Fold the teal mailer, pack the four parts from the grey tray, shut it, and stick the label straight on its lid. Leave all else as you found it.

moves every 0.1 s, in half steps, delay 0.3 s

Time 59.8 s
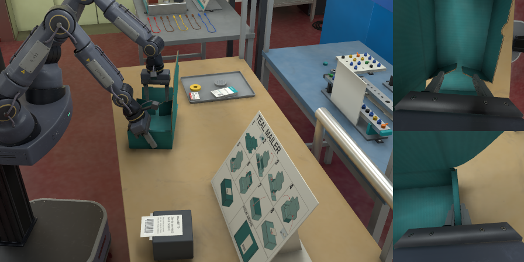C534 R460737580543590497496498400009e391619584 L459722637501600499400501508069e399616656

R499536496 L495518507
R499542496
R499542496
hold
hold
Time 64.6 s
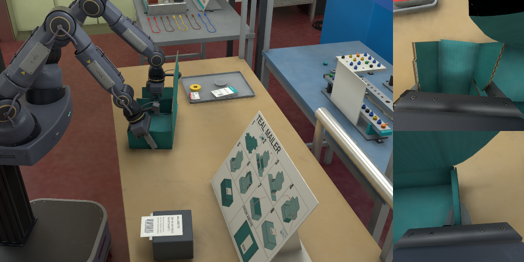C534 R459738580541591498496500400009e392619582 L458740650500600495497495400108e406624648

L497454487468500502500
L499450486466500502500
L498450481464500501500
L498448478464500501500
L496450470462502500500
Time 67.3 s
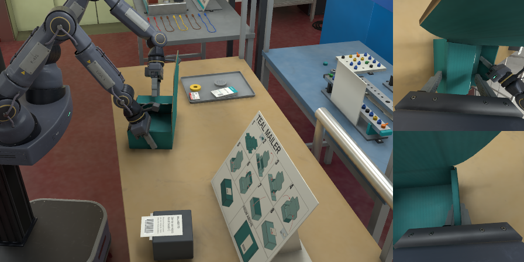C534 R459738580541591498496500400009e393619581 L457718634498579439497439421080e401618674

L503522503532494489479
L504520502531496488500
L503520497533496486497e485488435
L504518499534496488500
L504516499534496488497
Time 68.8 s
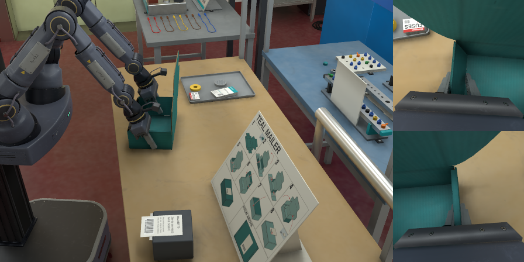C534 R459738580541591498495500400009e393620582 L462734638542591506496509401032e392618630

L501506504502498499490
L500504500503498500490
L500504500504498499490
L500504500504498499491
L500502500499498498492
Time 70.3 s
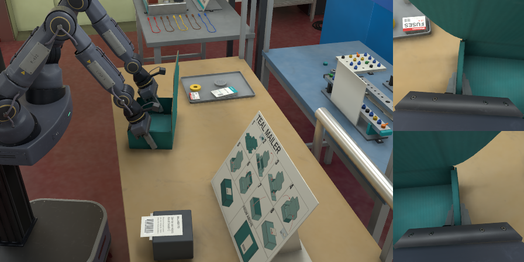C534 R459738580541591498496500400009e392619582 L462735640543590498496500400008e396616641

L501538504
L501548504
L501544504
L502542506500500497507
hold
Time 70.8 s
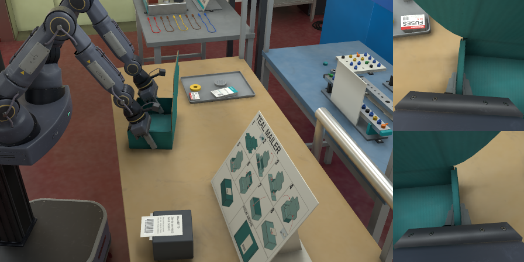C534 R459738580541591498496500400009e393620582 L463738640543590499496500400010e398618641

hold
L504538505
hold
hold
R501516502 L504528505501500494490
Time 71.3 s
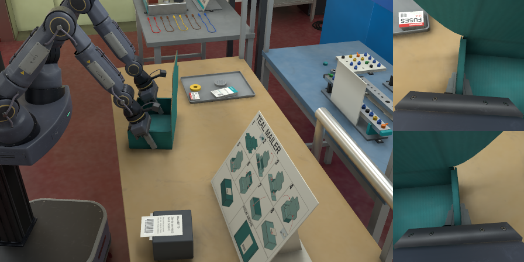C534 R459738580541591498496500400009e393620582 L462738640542591498496500400009e398618642

R504508502 L504518502
R504502502 L504506502
R506498501499500493521 L503498500499500493520
R506496501 L503496500
hold
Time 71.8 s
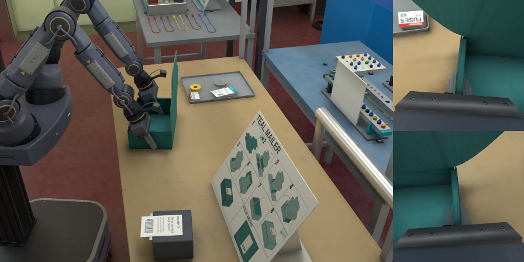C534 R459738580541591498496500400009e393620582 L462738640541591499496500400010e398618641

R498498501
hold
hold
hold
hold
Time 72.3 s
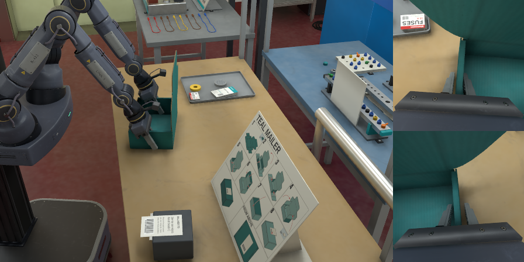C534 R460737580543590498496500400030e392619582 L463737640544590498496500400030e397617642

R483472501 L482470500
R468440502 L464436501
R460422502 L457416501
R460424502 L458418503501498502504
R462420498501500507500 L464412509500500510500
R457418491501500514500 L470408517501500517525
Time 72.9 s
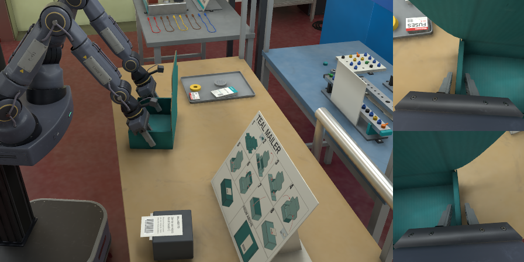C534 R458731580543590498496500400030e386614582 L460731640544590498496500400030e391612642

R445434467501500523500 L497422531501500517500
R431454440500502528500 L528442544502500512540
R423470421501502530500 L556456563502502509533e530508527
R418480415503502529500 L569466572501502507522e548516528
R416484413502504527500 L577476579501502507500
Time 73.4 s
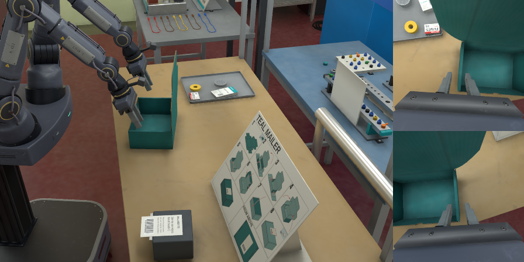C534 R446711578536593499496500400030e368602577 L452709643536593498496500400039e373602645

R416486413500504526500 L581486584501502507500
R418486415500502526500 L584494587501502504500
R421486420500502526500 L584500587501502504500
R449490446 L584508587501502504500
R481496480 L580520582499502506500
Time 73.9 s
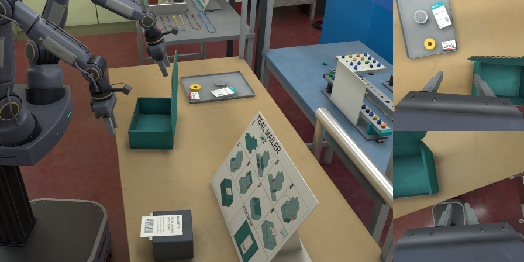C534 R423705554510600500493501400030e355597557 L473700665528596499494500400076e390609655

R496500498500500503500 L576542577501502504500
R498500501 L570562570500502503500
L562580560500502503500
L551584554
L528556528500502500500
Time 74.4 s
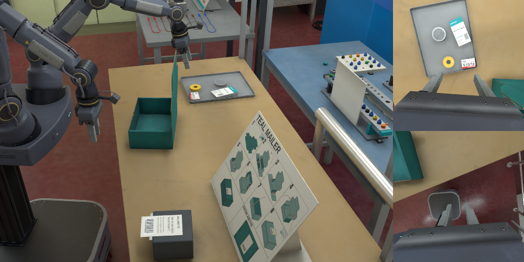C534 R415703545500600501492501400030e353597553 L494707686523597499492500400076e411628666

L510520510
L500496497
hold
hold
hold
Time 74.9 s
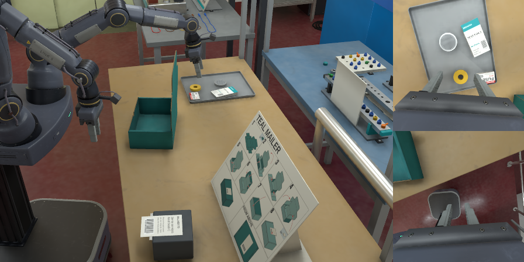C534 R415703545500600500492500400030e353597553 L504721695521598498491500400076e419642672

R496498498
L498496501
hold
hold
hold
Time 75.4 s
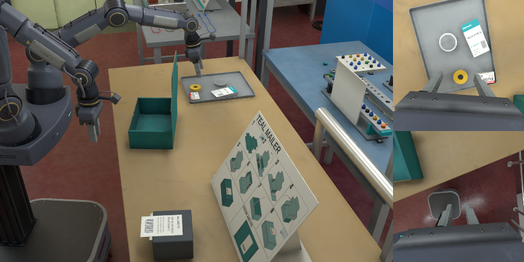C534 R415703545500600500492500400030e353597553 L503721695521598498491500400076e419642672

B504501501
B516505502
B531510503
R506500501498500501500 B542513504
B545514504
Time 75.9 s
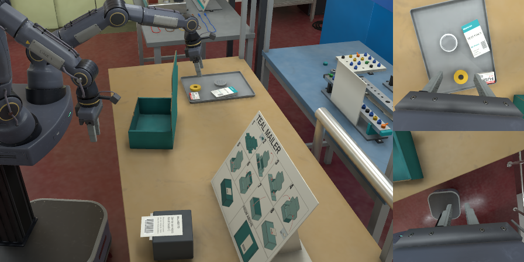C534 R416703545500600501493501400030e355597553 L505720696522598498491500400076e422642673

B540513504
B528509503
B512503501
R490498498
L493494495
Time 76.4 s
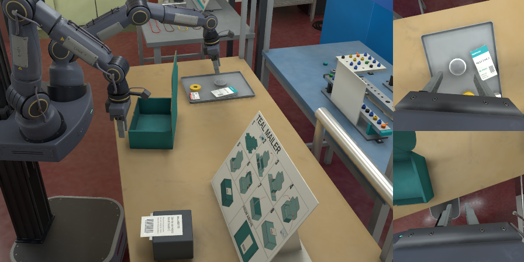C534 R440703552499600500494500400030e376597559 L526721704521598498492500400076e441642679

hold
hold
hold
hold
L497500500
